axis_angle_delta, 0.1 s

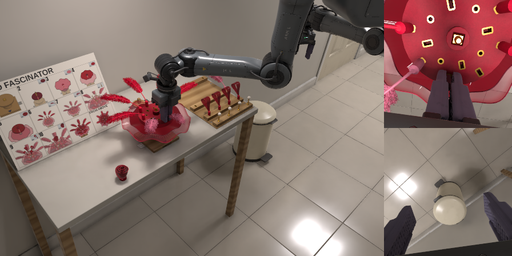R 509 -126 962, 0 0 -100, 0 100 0, 94. L 172 567 939, 2 1 -100, 50 -87 0, 8. Base. Camera -804 737 1703, 75 -21 -63, -23 -97 5

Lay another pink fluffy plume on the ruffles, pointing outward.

left position: 0.0 0.0 0.0; gripper: 2.2
base: 0.0 0.0 0.0
